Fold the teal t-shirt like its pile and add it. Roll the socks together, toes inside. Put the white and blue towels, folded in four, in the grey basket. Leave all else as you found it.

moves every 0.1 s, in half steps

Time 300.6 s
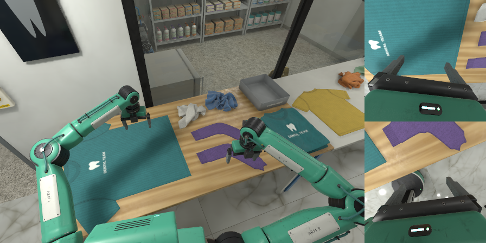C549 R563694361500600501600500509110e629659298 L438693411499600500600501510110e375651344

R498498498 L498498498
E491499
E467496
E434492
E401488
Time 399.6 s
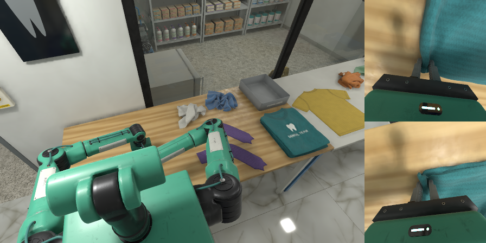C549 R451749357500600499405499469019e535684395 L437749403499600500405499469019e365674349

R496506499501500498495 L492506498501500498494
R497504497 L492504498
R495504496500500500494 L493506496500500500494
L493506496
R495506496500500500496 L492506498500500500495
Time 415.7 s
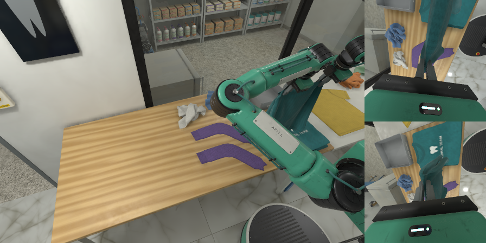C549 R661644432491595529529531409007e755611434 L615644418490595529529531409006e538602360

B494448499
B494451500
B495456500
B495459500
B496463500
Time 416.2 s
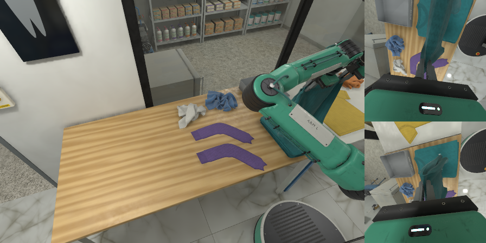C549 R687644437491595529529531409007e781611439 L641644423490595529529531409006e564602365

B496467500
B497472500
B497477500
B498481500
B498486500
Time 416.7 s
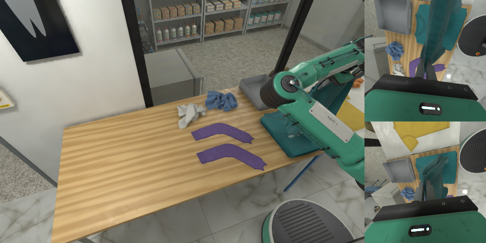C549 R701644440491595529529531409007e795611442 L655644426490595529529531409006e578602368

B499491500
hold
hold
hold
hold
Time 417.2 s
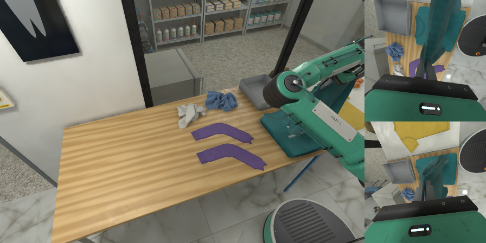C549 R703644441491595529529531409007e798611442 L657644426490595529529531409006e581602369

hold
hold
hold
hold
hold
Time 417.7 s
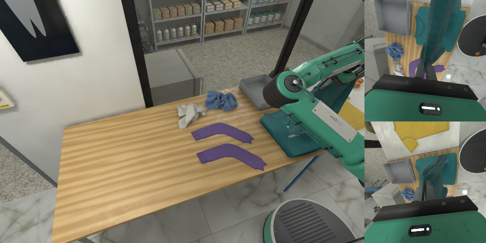C549 R703644441491595529529531409007e798611442 L657644426490595529529531409006e580602369

hold
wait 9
R496498505502500501500 L496498505502500501500
R493498515504500501500 L494498513504500501500
R491498522506498502500 L489498522506498502500
R486498529508498502500 L485498527508498502500
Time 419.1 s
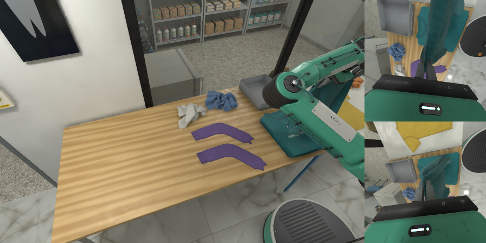C549 R702644443490595531528533410007e797611442 L656644429490595531529532410006e580603369

R481500538510498503500 L483500534510498503500
R480500544510498503500 L478500541510498503500
R480500548511500504500 L477500545511500504500
R480500548511500504500 L478500543511500504500
R479500546511498504500 L478500543511498504500e501506504
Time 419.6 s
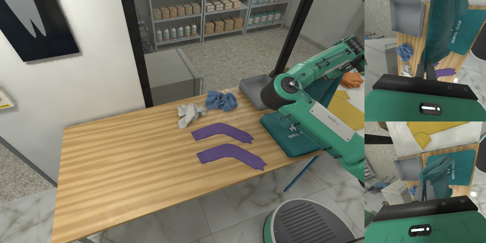C549 R696645457487591540528542414007e794613444 L650645441486591539529541414006e580606370

R479500546511498504500 L480500544511498504500e501504504
R481502546511498504500 L480500544513498504500e502508507
R481502546511498504500 L480502544513498504500e500510506
R481502546511498504500 L480502544512500502500e500510506
R481500546511498506500 L480502544511500504500
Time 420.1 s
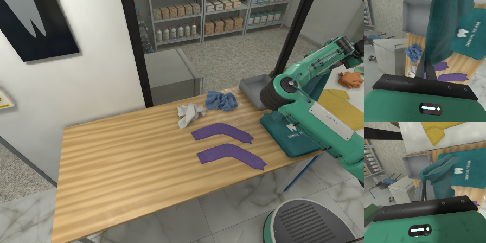C549 R690646470484586548528551419007e791615445 L644646454483586548528551419006e580607371

R481502546511500506500 L479504546511498504500
R483506547511500504500 L481506546511500504500
R482508549511500504500 L478506548511500504500
R480506548511500504500 L476508547510500503500
R481508546511500504500 L478510548510500503500
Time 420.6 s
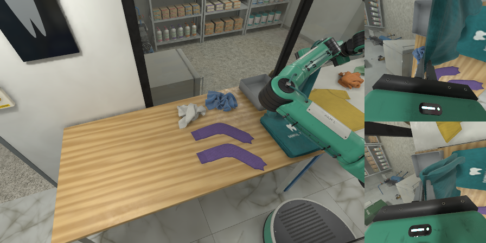C549 R685648484480580556526559424007e788618446 L638648468480581556526559424006e581611374

R483512545511500504500 L481510546511500504500
R486514544510500503500 L482514543511500504500e506512513
R485514541510500503500 L483516539511500504500
R486520537510500503500 L485520535511498504500
R488530532510500503500e488516505 L488528532510500503500
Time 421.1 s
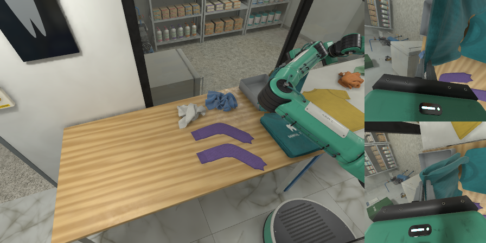C549 R680653496479575563525566429007e784622448 L633653480478574563524567430006e582614377

R493536523508500502500 L490536524506500502500
R496538511505500504500 L494538513506500502500
R502538492 L503538490
R510536474 L511536472
R514534463 L514534463
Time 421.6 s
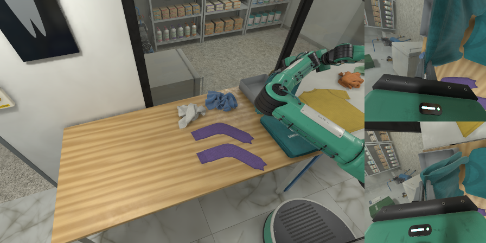C549 R679664498477572565523569432007e785627448 L632664481477572566523569432006e580620378

R517536459 L513536460e493512496
R517536461 L512534462
R514534464 L514534464
R512534464 L512534464
R514534463 L512534462
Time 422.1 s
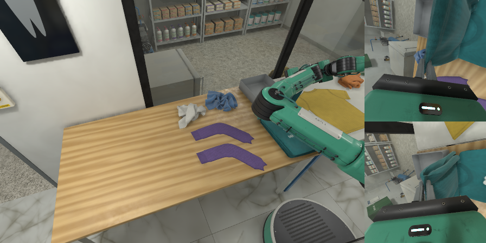C549 R683674488477572566523569432007e789632448 L635674471477572566523570432006e578624375

R515534461 L513532460
R514532463 L515532461
R514532463 L514532463
R514532463 L512532462e498512499
R515532461 L512532462
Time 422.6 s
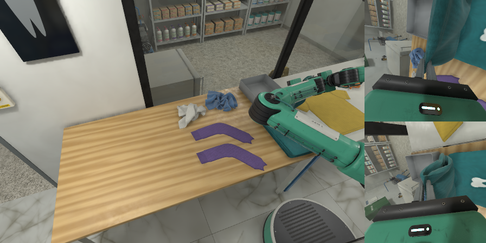C549 R686683479477572566523569432007e792637448 L639683462477572566523570432006e576628374

R515532461 L512530462
R515532461 L515532461
R512530462e500512500 L515532461
R514530463 L513532460
R515532461 L513530460
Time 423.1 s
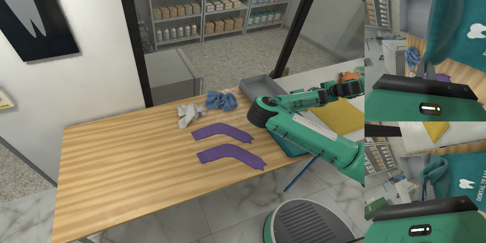C549 R690693468477572566523570432007e794641448 L642693451477572566523570432006e575633374

R515532461 L512530462
R514532463 L512532462
R514532463 L512532462500498500500
R513532460 L515532461e506516508
R514532463 L514532463
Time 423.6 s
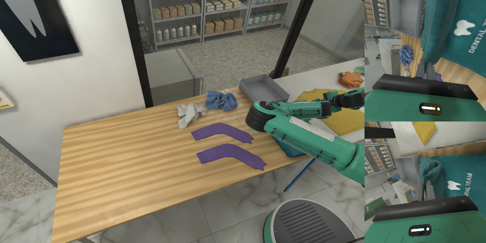C549 R693702458477572566523570432007e794647448 L646702441477572566524570432006e575638374

R514532463 L512532462500500500500
R514532463498500499500 L512532462498500499500
R512534462e498520499 L512534462
R514534463e494520498 L514534463
R514532463e494522498 L514534463
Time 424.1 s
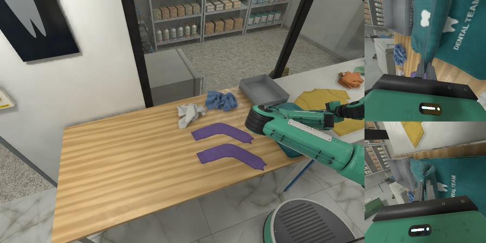C549 R697712448477572565523569431007e794653447 L649712431477573565524569432006e576645376

R514534463499500497500 L512532462498500499500
R512534462 L512532462
R512532462498500499500 L512534462
R515532461 L513534460
R515532461 L513532460e507528504
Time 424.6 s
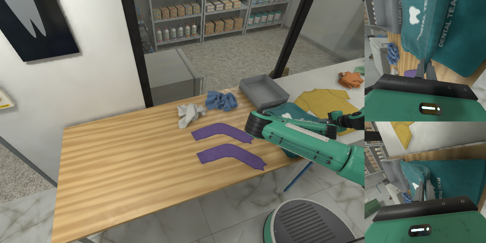C549 R700721438478574564524568430007e792661446 L653721421478573564524568431006e578654377

R515532461 L513530460498500499500e511524506
R515532461498500499500 L515530461
R513530460 L515530461
R513528460 L513530460
R515528461e486518498 L513528460
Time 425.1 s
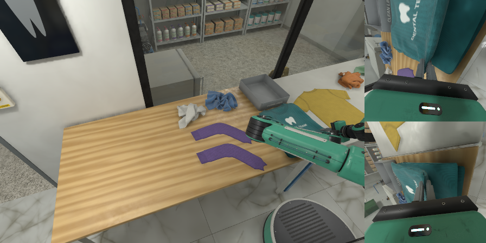C549 R704730428478574563524567430007e790669445 L656730411478574564524567430006e581662378

R514524463e475496507 L512524462
R512518468e465478512 L510518468
R508512475e467476512 L508514475
R507510483e475484507 L506510483
R505504491e488490505 L504504489
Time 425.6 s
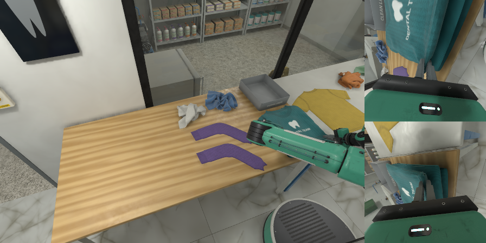C549 R706735420478574564524567430008e782666447 L659735404478574564524568430006e583669378

hold
hold
hold
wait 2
R503500499500500500517 L501500498498500499517
hold
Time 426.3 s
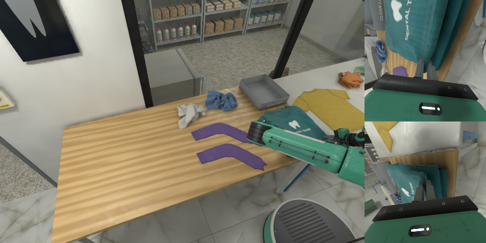C549 R707735420478574563524567430008e782666447 L659735403478574564524567430009e583669378

R501498498
hold
hold
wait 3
R501496496496500499500 L501494496496500499500
R502492492490500497503 L502492494492500498503
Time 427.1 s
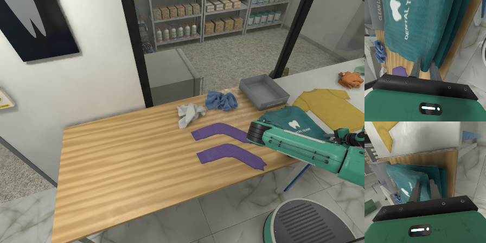C549 R707735420478575562525566429025e782666447 L659735403479575562525566429023e583669378

R503488490487500494500 L504488493487500496500
R503482490483500493500 L505484491481500494503
R502476492478500491500 L503476490477500493500e485464495
R504470493474500490506 L501468490473500491504e482456492
R508462496471502491500 L496462492471500491500e475448486
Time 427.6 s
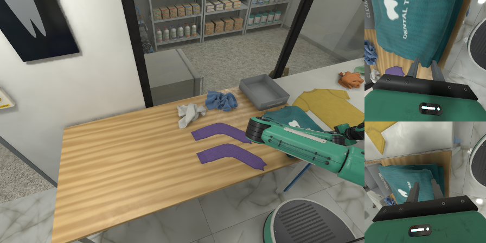C549 R707730418484586548529550419034e786659448 L660730401483587547528550418033e579661377

R512456502471502491504 L491456495471500491504
R520450511471500491500 L479450500471500491500
R526448519471500491504 L470448503472500489503
R529452522473500491500 L465450504476500490500
R531458522477500493500 L463458503479500493500
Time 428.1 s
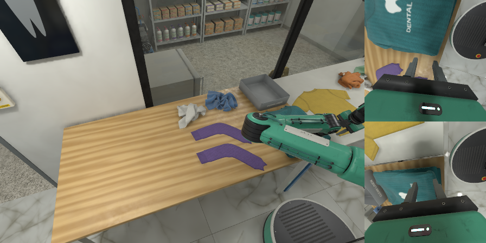C549 R713717422492597523532524408042e800645446 L653717402492597523532524408040e570646367

R531462527483500493500 L458462506481500494500
R534466532487500494504 L455466509485500495505
R538470533489500496500 L451468509489500496500
R540470534489500496500 L447472508490500497500
R542472539489500494500e549478478 L443472509489500496500
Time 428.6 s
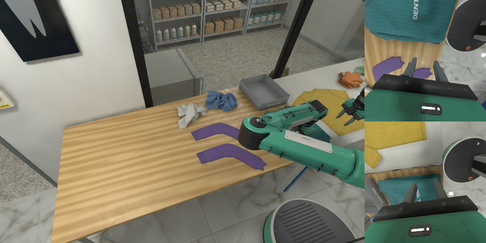C549 R723708431497599509533510406046e815638441 L640708404497600509532510406045e562640354

R544476539489500494504 L440476510489500496503
R541482536490500497500 L443482509490500497500e485486462
R536488532492500498500 L451486508492500499500
R529492526494500498500 L463490505494500500500
R522494517496500499500 L472494503496500499500
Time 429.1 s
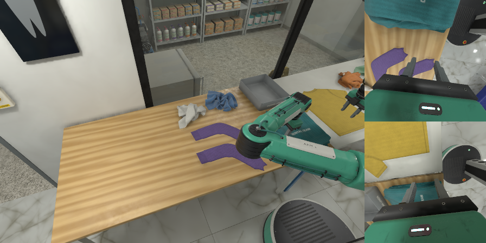C549 R732704440500600501533501406050e825636435 L627704406499600501532501405048e558637344

R510496507 L485498500
hold
R501498498501502498500 L501498498
hold
R501498498500500500500
